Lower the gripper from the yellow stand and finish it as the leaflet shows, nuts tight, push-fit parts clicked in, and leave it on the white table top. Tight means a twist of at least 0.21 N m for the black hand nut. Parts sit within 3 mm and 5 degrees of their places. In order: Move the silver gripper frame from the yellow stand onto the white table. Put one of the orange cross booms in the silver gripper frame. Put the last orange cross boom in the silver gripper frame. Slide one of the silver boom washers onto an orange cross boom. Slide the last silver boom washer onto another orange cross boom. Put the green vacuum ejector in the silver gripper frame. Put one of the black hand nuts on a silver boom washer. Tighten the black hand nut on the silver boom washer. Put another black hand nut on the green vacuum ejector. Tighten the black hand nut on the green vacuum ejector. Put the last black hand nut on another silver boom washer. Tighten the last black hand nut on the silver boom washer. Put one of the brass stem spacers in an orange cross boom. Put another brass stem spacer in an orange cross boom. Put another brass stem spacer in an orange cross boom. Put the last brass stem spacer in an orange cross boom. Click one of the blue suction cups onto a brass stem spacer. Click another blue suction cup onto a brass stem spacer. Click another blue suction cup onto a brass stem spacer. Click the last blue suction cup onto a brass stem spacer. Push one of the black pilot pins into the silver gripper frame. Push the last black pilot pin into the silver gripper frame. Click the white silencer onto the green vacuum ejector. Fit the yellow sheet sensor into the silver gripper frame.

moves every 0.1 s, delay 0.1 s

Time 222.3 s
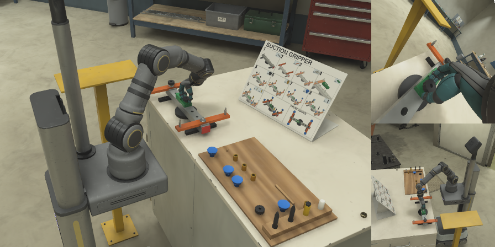C535 R504724621500600500443500582035t513516605i520563605m506563605e476642548

Rm500502500
hold
R500500500
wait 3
Rm499502501
Rm499503501
hold
hold
R501501500m500503501
Rt500503500i500498500m500499501
Rt500505500i500496500m500496500
Rt500505500i500496500m500495500
R501501499t500505500i500496500m500495500
Rt499499500i500496500m500495500
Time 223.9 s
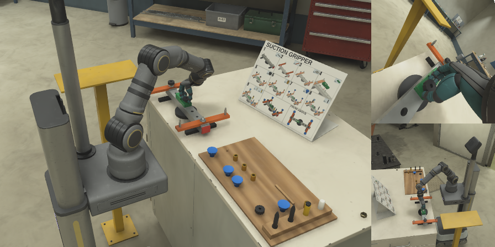C535 R504724621500600500443500582028t513519605i520559605m505559605e476642548

Ri500496500m501500500
Rt500509498i500498499m500497498
Rt502524493i499492498m500491496
Rt504535486i498486495m499484493
Rt504535485i498484495m499483493
Ri498483494
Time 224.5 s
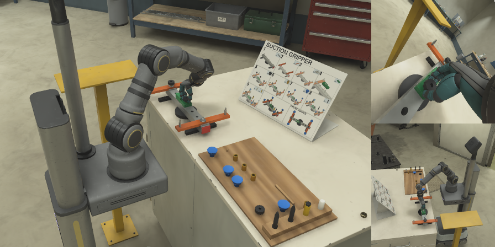C535 R504724621500600500443500582023t513522604i520557605m504557605e476642548

Rm500483493
Rt504534484
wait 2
R500499500500517500500
R500499500500535500500t503533486
R500499500501548500500t503532486i497485495m500484493
R500499500501552500500t503531487m500485494
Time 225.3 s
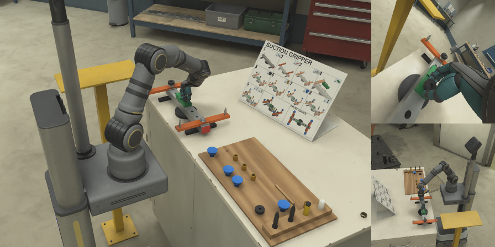C535 R504724621500600500471500596023t513521604i520557605m505557605e472638544

R500499499500553500500t504530488i498486496
R501500499500553500500t504529488i499487496m499486494
R501500499500549500500t505528489
R501500499501545500500t506526490
R501499500501536499500t508526490m498484494
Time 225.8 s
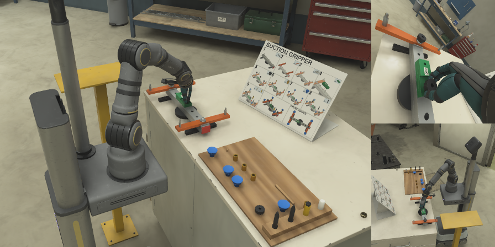C535 R504724621499600499544501590023t509522604i521556605m506559605e459634542

R502499500501523499500t509527489
hold
Rt512528489i497488496m499483493
hold
R502499499
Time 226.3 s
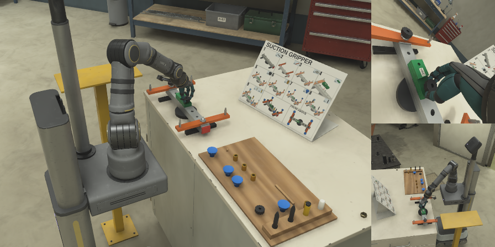C535 R504724621500600500560500580022t508522604i521556605m505558605e452635544

Rt513529488i496487496
hold
R502499499500505500500
R502500499500514500500
R502499499500519500500t513529488
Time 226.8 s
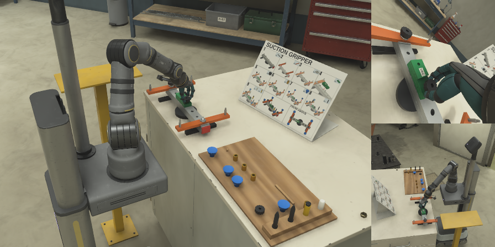C535 R504724621500600500564500577023t510522604i520557605m505558605e450635545

R502499499500515500500
hold
R502499499
Rt514529487
hold
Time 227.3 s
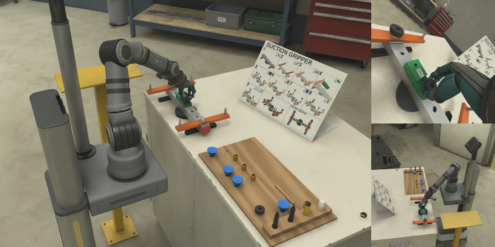C535 R504724621500600500573500569023t510522604i520557605m505558605e445637548

Rt509517495i498492498m499490497
Rt500502500i500499500m500499500
Rt499499500i500501500m500501500
Rt500499500i500501500m500502500
Rt500499500i500502500m500502500
